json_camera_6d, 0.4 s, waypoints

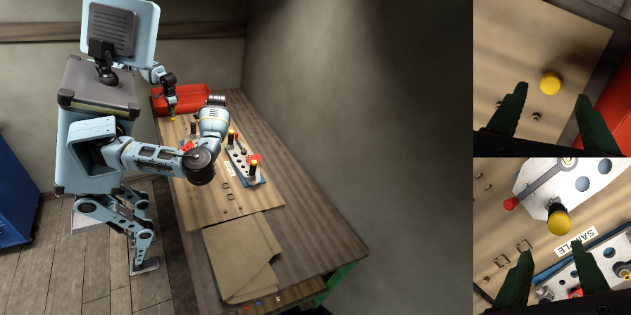R -96 -61 1106, -9 74 67, 0 -67 74, 42. L -398 -275 1500, -9 74 67, -47 -62 63, 52. Base. Camera 903, 9 -74 -67
{"right": {"position": [-0.096, -0.061, 1.106], "rotation": [-0.996, -0.065, -0.056, 0.002, -0.671, 0.742], "gripper": 0.042}, "left": {"position": [-0.398, -0.275, 1.500], "rotation": [-0.877, 0.260, -0.405, -0.473, -0.619, 0.626], "gripper": 0.052}, "base": [0.000, 0.000, 0.000]}

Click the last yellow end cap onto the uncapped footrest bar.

{"right": {"position": [-0.096, -0.061, 1.106], "rotation": [-0.996, -0.065, -0.055, 0.002, -0.670, 0.742], "gripper": 0.042}, "left": {"position": [-0.399, -0.245, 1.528], "rotation": [-0.877, 0.264, -0.401, -0.473, -0.618, 0.628], "gripper": 0.052}, "base": [0.000, 0.000, 0.000]}
